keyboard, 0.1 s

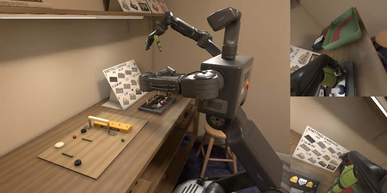R 54 190 1364, 0 100 0, -80 0 59, 96, tips 15 -12 123, 21 106 124, 4 106 125, -13 107 122, -28 104 102. L 165 514 1316, 0 100 0, 1 0 -100, 4, tips 15 -36 125, 24 -54 125, 6 -56 125, -10 -43 58, -21 -41 52. Base. Camera 574, -1 37 93, 100 1 0

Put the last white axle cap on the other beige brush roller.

L> f1 x4 thumb 0 1 1
